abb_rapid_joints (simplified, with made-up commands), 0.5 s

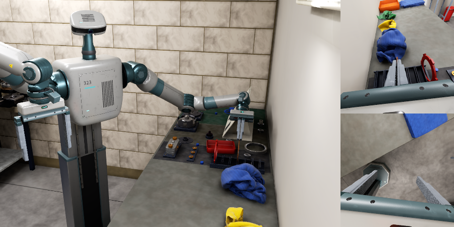R joints -19 131 20 120 123 -69 38, 466 -379 415, 0 0 -100, 0 -100 0, 128. L joints -1 54 31 74 99 -95 -78, 484 625 170, 45 -65 -61, -82 -57 0, 3. Torso joints 857. Base. Camera 1428 -695 880, -71 62 -34, 66 75 1
T_ROB_R: MoveAbsJ [-18.8,130.9,20.4,119.6,123.4,-69.4,37.6], v10, fine, tool0;
T_ROB_R: g_MoveTo 128.0;
T_ROB_L: MoveAbsJ [-1.1,54.4,30.7,74.1,99.2,-95.4,-77.8], v10, fine, tool0;
T_ROB_L: g_MoveTo 2.6;
Set_torso [856.8];
Set_base [0.0,0.0,0.0];

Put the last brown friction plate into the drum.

T_ROB_L: MoveAbsJ [-2.3,51.4,41.2,89.4,104.8,-90.2,-52.4], v300, fine, tool0;
T_ROB_L: g_MoveTo 0.3;
